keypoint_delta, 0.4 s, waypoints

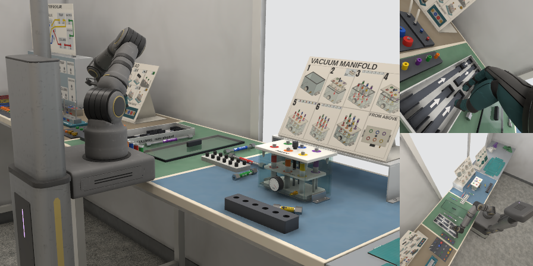R -324 422 2144, 1 100 -1, 69 0 73, 14, tips 12 21 105, 13 58 106, 5 36 63. Base. Camera 553, 0 23 97, 100 0 0

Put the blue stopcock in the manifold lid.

R360532553511500501488500505t500500500i500500500m501500500 B500500500
